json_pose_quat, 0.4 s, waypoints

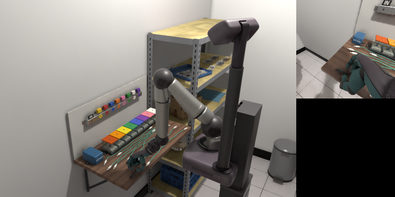R 392 223 888, -8 46 -89, 99 17 -1, 11, tips 17 29 106, 18 65 108, 6 44 74, -10 40 66, -22 39 59. Base. Camera -328 1153 1854, 51 -76 -41, -83 -56 0
{"arm": {"position": [0.392, 0.223, 0.888], "rotation": [0.184, -0.627, -0.741, -0.152], "gripper": 0.011, "thumb": [0.017, 0.029, 0.106], "index": [0.018, 0.065, 0.108], "middle": [0.006, 0.044, 0.074], "ring": [-0.010, 0.040, 0.066], "little": [-0.022, 0.039, 0.059]}, "base": [0.000, 0.000, 0.000]}

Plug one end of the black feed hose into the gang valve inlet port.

{"arm": {"position": [0.400, 0.241, 0.861], "rotation": [0.185, -0.622, -0.744, -0.158], "thumb": [0.017, 0.028, 0.106], "index": [0.018, 0.066, 0.108], "middle": [0.006, 0.044, 0.075], "little": [-0.021, 0.039, 0.059]}}
